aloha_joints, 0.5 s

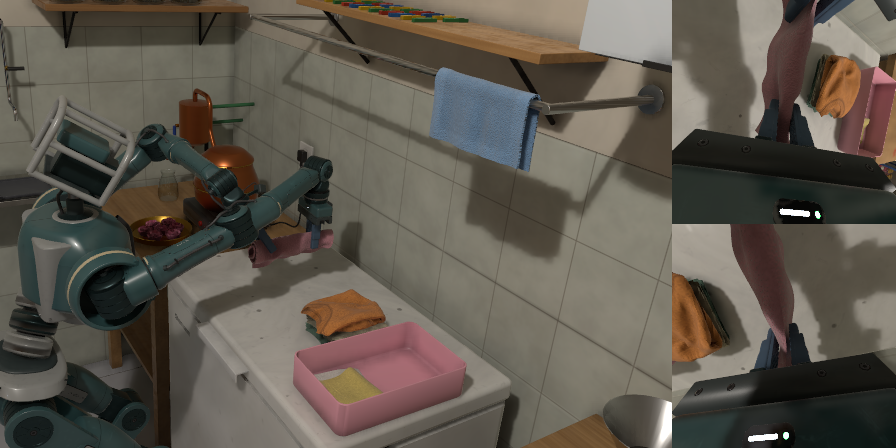R joints 110 2 -99 25 -73 105 -154, 611 -118 148, -2 0 -100, 4 100 0, 16. L joints 126 7 -103 92 -84 57 94, 483 -115 153, 49 -35 -80, -2 -92 39, 16. Torso joints 247. Base. Camera -279 -1579 927, 51 77 -39, 85 -52 8
[2.193, 0.120, -1.801, 1.608, -1.468, 0.993, 1.648, 0.14, 1.920, 0.026, -1.734, 0.439, -1.279, 1.841, -2.684, 0.14, 0.247, 0.000, 0.000, 0.000]

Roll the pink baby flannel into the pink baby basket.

[2.194, 0.119, -1.800, 1.606, -1.466, 0.996, 1.646, 0.13, 1.921, 0.032, -1.733, 0.446, -1.278, 1.839, -2.685, 0.13, 0.247, 0.000, -0.012, 0.000]
